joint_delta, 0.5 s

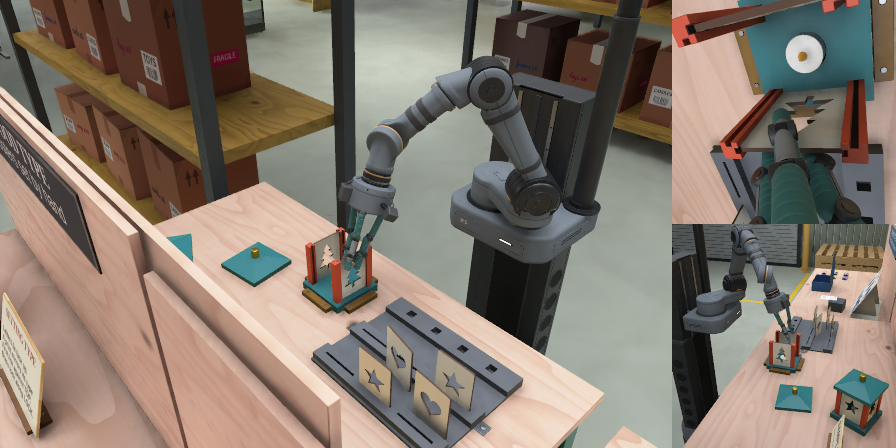R joints -62 103 20 110 15 41 -11, 493 -83 115, 37 0 -93, -81 -49 -32, 20. Torso joints 730. Base. Camera 1196 726 914, -53 -65 -54, -76 64 -3

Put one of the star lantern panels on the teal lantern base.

R565415419408364708505506 B500500500
